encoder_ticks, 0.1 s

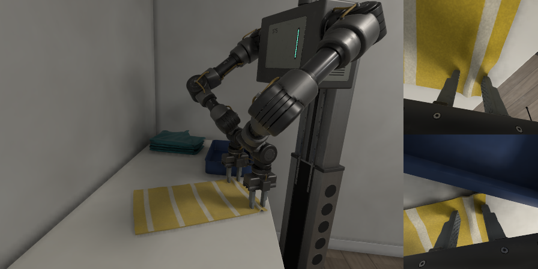R joints 57 4 -125 99 -58 -38 94, 262 -76 16, 0 0 -100, -100 -1 0, 36. L joints 57 14 -126 104 -53 -41 -93, 265 134 16, 0 0 -100, -100 0 0, 36. Torso joints 940. Base. Camera 724 817 503, -31 -91 -27, -95 31 3
2693,2097,625,3176,1392,1610,3115,36,2698,2209,616,3235,1446,1580,987,36,940,0,0,2048

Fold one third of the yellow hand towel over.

2695,2099,627,3168,1396,1617,3105,26,2700,2205,617,3224,1445,1585,984,26,940,0,0,2048
